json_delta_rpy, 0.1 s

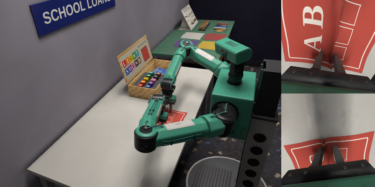R 453 -31 13, 0 0 -100, -100 -4 0, 31. L 441 169 13, 0 0 -100, -100 -4 0, 31. Base. Camera 14 1220 961, 39 -76 -52, -91 -42 -7

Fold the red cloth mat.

{"right": {"position": {"x": 0.0, "y": -0.5, "z": 0.0}, "grip": 0.27}, "left": {"position": {"x": 0.3, "y": -0.1, "z": 0.0}, "rotation": {"roll": 0.2, "pitch": 0.0, "yaw": 0.0}, "grip": 0.27}}
